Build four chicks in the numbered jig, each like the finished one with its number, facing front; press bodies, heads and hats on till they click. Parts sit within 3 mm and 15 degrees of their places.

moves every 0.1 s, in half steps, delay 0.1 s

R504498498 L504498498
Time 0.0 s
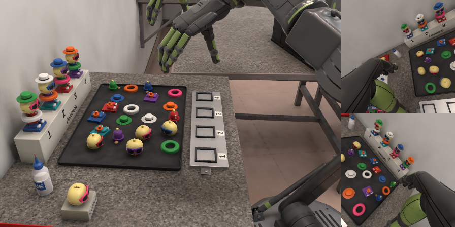C533 R499571499499600500403499476096t515488623i521606624m504606625r487607622l472604602e561563557 L510569411501600500597499525096t515512623i521394624m504394625r487393622l472396602e564545351

R504492498 L504492498
R502478499e499482498 L502478499e499482503
R502460499e500464500 L502462499e498464501
R502452499e503452501 L502454499e500454500
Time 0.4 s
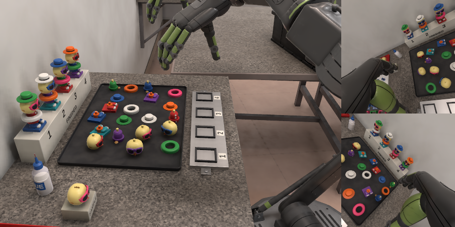C533 R499567499499600500403499476096t515488623i521606624m504606625r487607622l472604602e560562557 L510566411501600500597499525096t515512623i521394624m504394625r487393622l472396602e564543351

R503460496e503458501 L504460498e500460500
R504472498e501470502 L504472498e498472501
hold
hold
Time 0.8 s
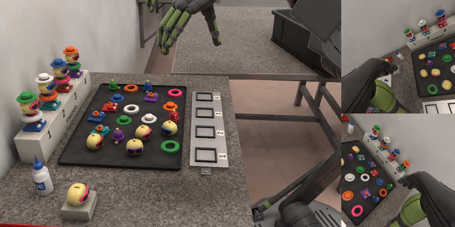C533 R499560499499600500403499476096t515488623i521606624m504606625r487607622l472604602e561553557 L510559411501600500597499525096t515512623i521394624m504394625r487393622l472396602e564535351

hold
hold
hold
B501502498
B506509488
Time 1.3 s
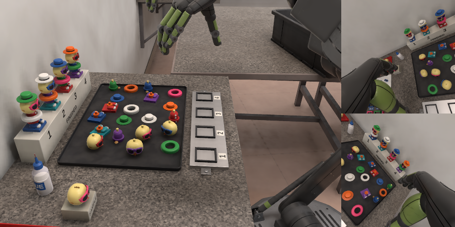C533 R500560499499600500403499476096t515488623i521606624m504606625r487607622l472604602e561553557 L510559411501600500597499525096t515512623i521394624m504394625r487393622l472396602e564535351

R503496496 B514520471
B523532454
B529540442
L497500488 B533544436
